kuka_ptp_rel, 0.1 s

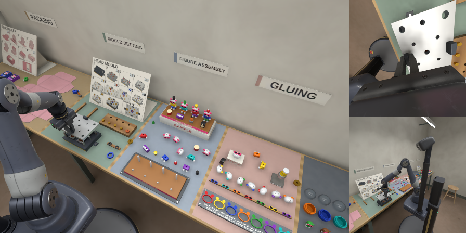R joints -36 33 96 0 51 -53, 397 245 910, 0 0 -100, 100 -2 0, 12. Torso joints 491. Base. Camera 48 -525 1736, 61 29 -74, 43 -90 0

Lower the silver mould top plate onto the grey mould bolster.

PTP_REL {A1 -0.49, A2 -0.01, A3 0.78, A4 -0.22, A5 -0.81, A6 0.65}
GRIP(0.0)
